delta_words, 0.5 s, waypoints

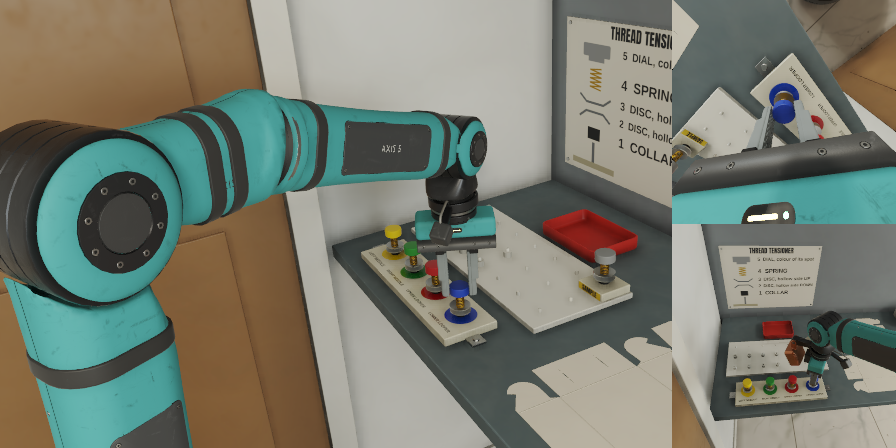R 113 534 847, 0 100 0, -99 0 12, 29. Camera 600, -6 43 90, 99 14 0

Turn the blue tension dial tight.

R right 0 cw 71 close 6
